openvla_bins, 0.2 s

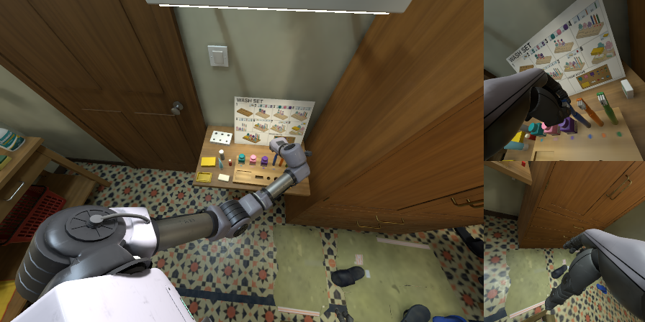R 310 581 556, 0 50 87, 71 -61 35, 96, tips 15 -12 123, 26 105 124, 5 106 125, -16 106 122, -40 102 103. L 189 -44 815, 3 39 92, 20 90 -39, 0, tips 14 -39 123, 22 -60 126, 5 -48 123, -12 -43 56, -28 -40 51. Base. Head 45 60. Camera 856, 0 -50 -86

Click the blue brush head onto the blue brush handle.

128 128 128 128 128 128 255 128 128 128 128 128 128 128 128 128 128 128 128 128 128 128 128 127 126 128 128 128 0 128 128 128 128 128 128 128 128 128 128 128 128 128 128 128 128 128 128 128 128
